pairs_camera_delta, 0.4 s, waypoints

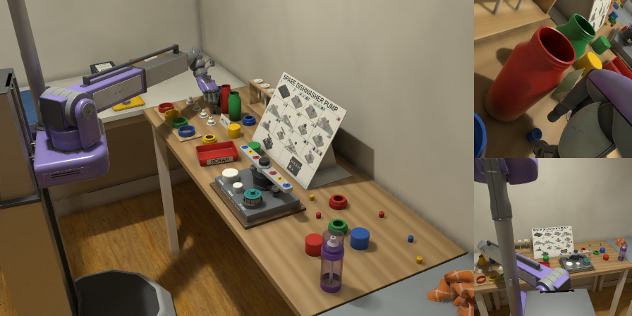R -106 -239 2361, 5 87 50, 58 38 -72, 11, tips 15 26 122, 15 69 123, 6 36 86, -9 31 79, -18 32 70. Base. Camera 1856, -5 -86 -50

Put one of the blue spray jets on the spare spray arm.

position x=+1 y=+4 z=+1 thumb thumb_x=+0 thumb_y=+0 thumb_z=+0 index index_x=+0 index_y=+0 index_z=+0 middle middle_x=+0 middle_y=+0 middle_z=+0 ring ring_x=+0 ring_y=+0 ring_z=-1 little little_x=+0 little_y=+0 little_z=+1 | base forward=+0 left=+0 turn_left=+0.0
